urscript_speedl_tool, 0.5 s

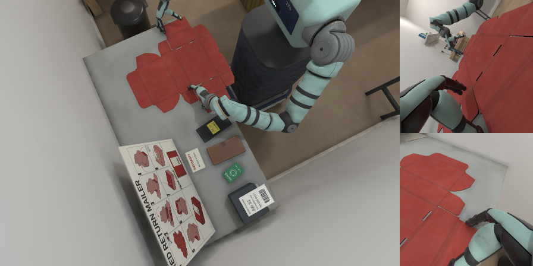R -128 938 675, 50 84 -22, -83 39 -40, 81, tips 13 -11 103, 17 85 105, 7 90 105. L -9 954 330, -33 94 2, 54 20 -82, 81, tips 13 11 103, 18 -89 104, 3 -90 105. Base. Camera 1772, 0 98 18, 100 0 0

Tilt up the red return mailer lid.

speedl(in_tool([0.003, 0.004, -0.007, 0.02, 0.05, 0.03]), a=5) # right
rq_move(4) # right
set_thumb([0.000, 0.009, 0.002]) # right
set_index([0.000, -0.011, 0.003]) # right
set_middle([-0.002, -0.007, -0.002]) # right
speedl(in_tool([0.007, -0.008, -0.011, -0.01, -0.02, 0.01]), a=5) # left
rq_move(0) # left
set_thumb([-0.005, -0.005, 0.002]) # left
set_index([0.000, 0.003, 0.001]) # left
set_middle([0.000, 0.007, 0.000]) # left
set_base([0.000, 0.000, 0.000])
